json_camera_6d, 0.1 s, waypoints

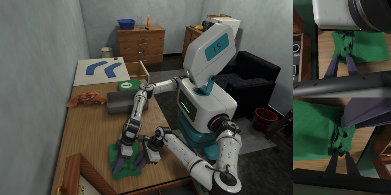R -159 364 823, -38 89 25, 25 36 -90, 26. L -49 357 841, -48 76 44, -25 -60 76, 26. Base. Camera 1592, 2 -81 -58
{"right": {"position": [-0.159, 0.364, 0.823], "rotation": [0.892, 0.278, 0.357, 0.247, 0.360, -0.899], "gripper": 0.026}, "left": {"position": [-0.049, 0.357, 0.841], "rotation": [-0.837, -0.253, -0.485, -0.254, -0.604, 0.755], "gripper": 0.026}, "base": [0.000, 0.000, 0.000]}

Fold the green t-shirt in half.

{"right": {"position": [-0.158, 0.370, 0.816], "rotation": [0.894, 0.287, 0.344, 0.247, 0.326, -0.913], "gripper": 0.026}, "left": {"position": [-0.047, 0.363, 0.835], "rotation": [-0.833, -0.237, -0.501, -0.266, -0.622, 0.737], "gripper": 0.026}, "base": [0.000, 0.000, 0.000]}
